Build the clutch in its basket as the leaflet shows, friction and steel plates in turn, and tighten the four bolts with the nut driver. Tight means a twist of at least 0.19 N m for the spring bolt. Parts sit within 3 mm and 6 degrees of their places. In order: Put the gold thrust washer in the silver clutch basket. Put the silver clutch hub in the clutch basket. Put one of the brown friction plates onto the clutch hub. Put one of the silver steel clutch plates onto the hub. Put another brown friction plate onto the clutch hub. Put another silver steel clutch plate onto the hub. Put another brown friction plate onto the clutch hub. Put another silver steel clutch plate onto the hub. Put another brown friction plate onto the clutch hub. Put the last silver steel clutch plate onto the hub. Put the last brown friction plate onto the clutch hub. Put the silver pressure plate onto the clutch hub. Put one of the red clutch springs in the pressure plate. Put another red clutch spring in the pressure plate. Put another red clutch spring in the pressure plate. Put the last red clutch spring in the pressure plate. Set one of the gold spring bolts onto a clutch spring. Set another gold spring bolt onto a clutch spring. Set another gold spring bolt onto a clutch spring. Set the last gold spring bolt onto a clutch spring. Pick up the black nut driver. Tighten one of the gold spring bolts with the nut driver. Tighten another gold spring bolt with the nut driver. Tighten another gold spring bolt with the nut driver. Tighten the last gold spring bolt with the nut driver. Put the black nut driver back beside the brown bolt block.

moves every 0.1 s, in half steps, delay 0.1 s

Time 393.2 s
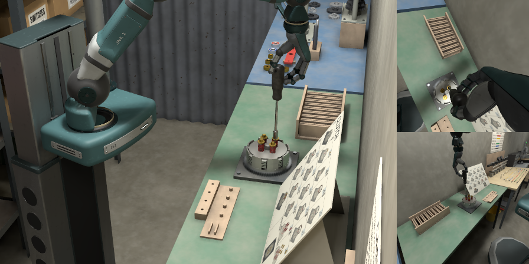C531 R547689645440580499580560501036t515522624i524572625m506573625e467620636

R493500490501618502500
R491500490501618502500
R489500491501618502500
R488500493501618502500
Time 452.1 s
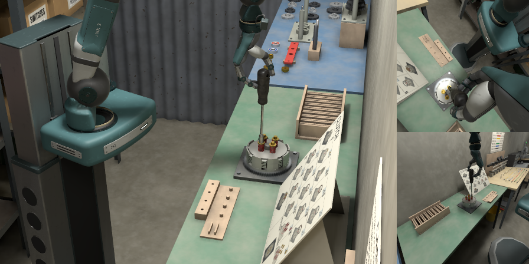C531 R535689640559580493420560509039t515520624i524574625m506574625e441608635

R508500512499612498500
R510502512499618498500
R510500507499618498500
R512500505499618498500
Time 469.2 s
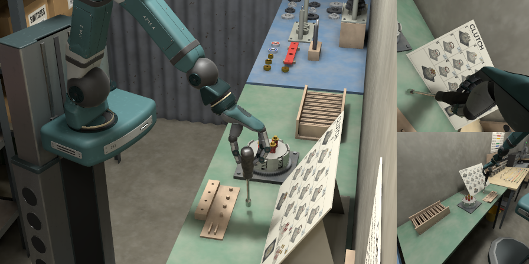C531 R520713573496596471599499485024t515526624i523564625m506566625e433606624

R492508473
hold
hold
hold
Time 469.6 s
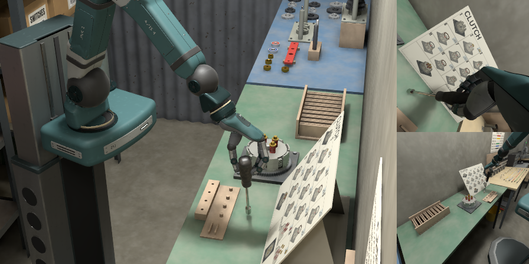C531 R519715568494596473598500479024t515526624i523564625m506566625e436607621

R499500498
hold
R501500502t500515497i499491498m500493498
R503508510502500499500t500513497i499492498m501494498
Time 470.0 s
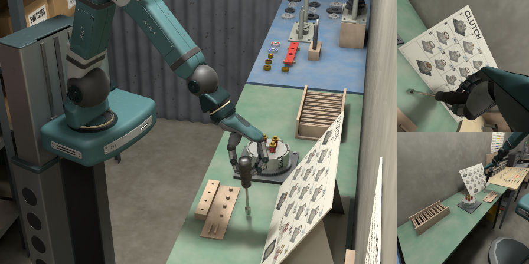C531 R519715568494596473598500479024t515526624i523564625m506566625e436607621

R504516515504500499500t500511498m501495499
R503520512t501511498i499493498
R500520500t501510498i499494498m500496499
R494522479496500501500t501510498
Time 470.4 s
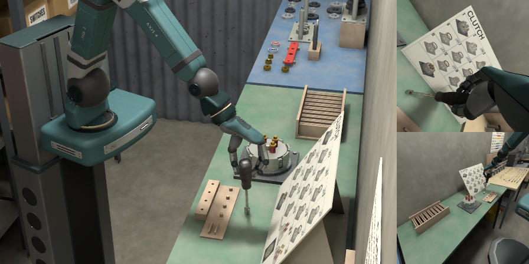C531 R520718570494596474598500479025t514525624i524564625m507566625e438608620

R490526459492500502500t501509498
R487532448490500503500i500495499
R486538446490500503500t502509498
R486542446490500503500
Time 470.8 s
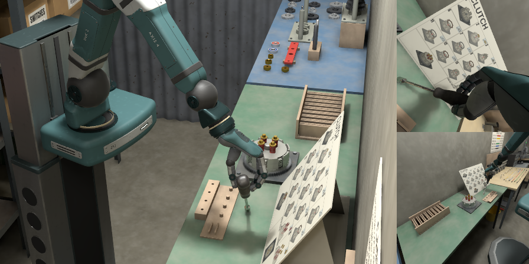C531 R518724562493595469598500479026t514524624i524564625m507566626e441609616

R487546448490500501500
R486552452490500501500
R487556456490500503500
R490558463492500502500m499497499
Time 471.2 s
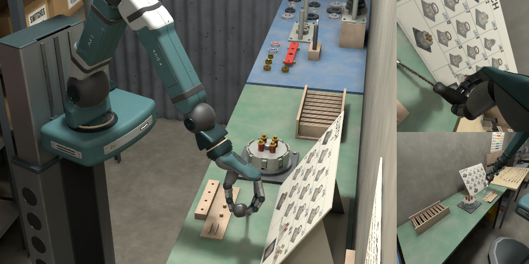C531 R516734551492593463598500479025t515525624i524564626m507566625e448614608

R491560467494500502500
R492558473494500500500
R494556479494500500500
R494546487
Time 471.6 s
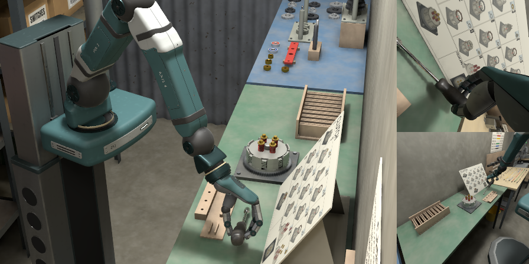C531 R514746545491591459598500479025t515525624i524564626m506566625e455620600

R496534493t501506499i499495499m500498499
R499526496
R499526496
R499526496
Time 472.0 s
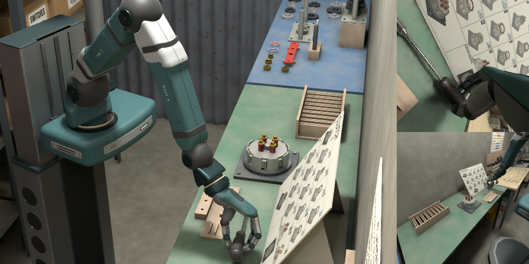C531 R514754543491590458598500479025t515525624i524565626m506565625e460626594

R499524496498500501500
R498516499
hold
Rt502507499
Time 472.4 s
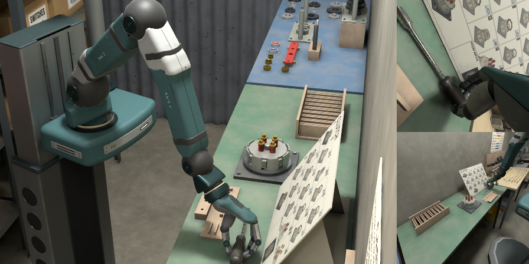C531 R514757543491590457598500479025t515525624i524565626m506565625e462629593

hold
Rt502508498i498494498
Ri498493498
Rt501506499i499495499
Rt500502500i500498500m500499500
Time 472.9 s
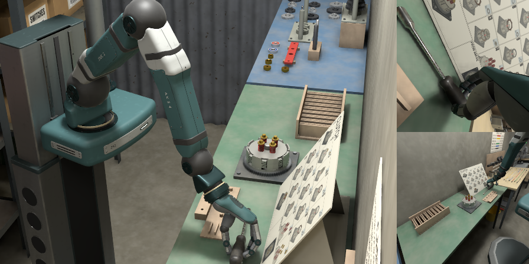C531 R514757543491590457598500479024t515525624i524565626m506565625e462629593

Rt500499500i501501500m500501500
Rt500496500i500503500m500503500
Rt500495500i500505500m500505500
R500500500t501491500i500512499m500511500
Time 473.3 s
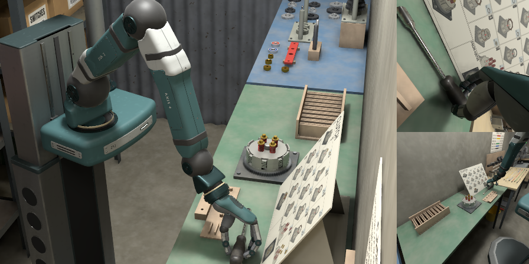C531 R514758543491590458598500479029t514523624i524567626m506567625e462629593

Rt501495500i500509499m500509500
R500500500500500500500m500505500
R500500500i500501500
hold
Ri500499500
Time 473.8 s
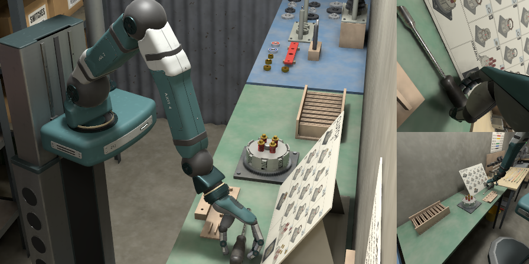C531 R514758543491590458598500479045t515517624i524577625m506576625e462629592

hold
R500498500
R500484500
R500468500
R500448500
R500436500
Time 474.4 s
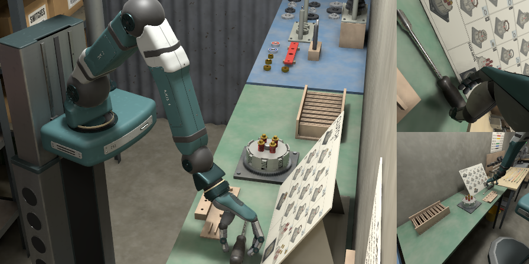C531 R514754543491590458598500479044t515517624i524576625m506576625e460627594

R500428500
R500430500
R500444500
R500462500
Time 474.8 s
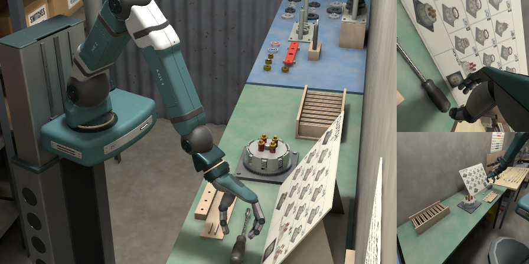C531 R514739543491590457598500479044t515517624i524576625m506576625e451617602

R499480498
R499492498
hold
hold
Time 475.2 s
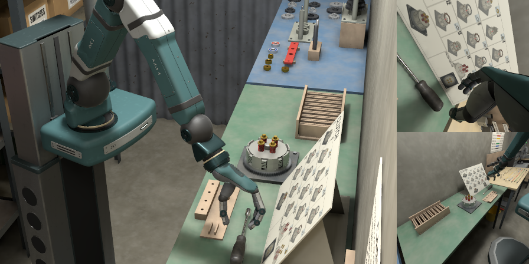C531 R514735543491590458598500479044t515517624i524576625m506576625e450616604

hold
hold
hold
hold
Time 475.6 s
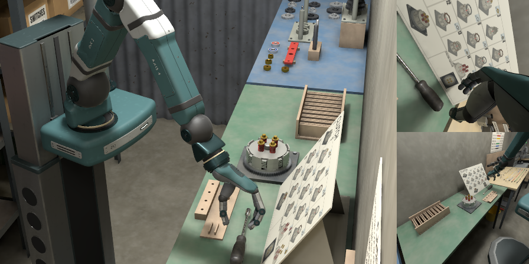C531 R514735543491590458598500479044t515517624i524576625m506576625e450616603

hold
hold
hold
hold
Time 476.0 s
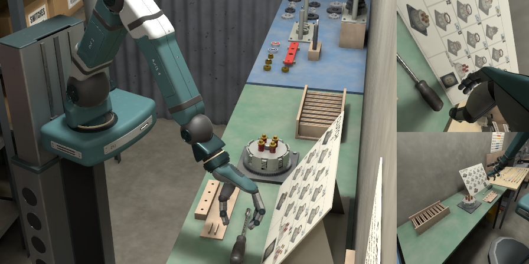C531 R514735543491590458598500479044t515517624i524576625m506576625e450616603

done
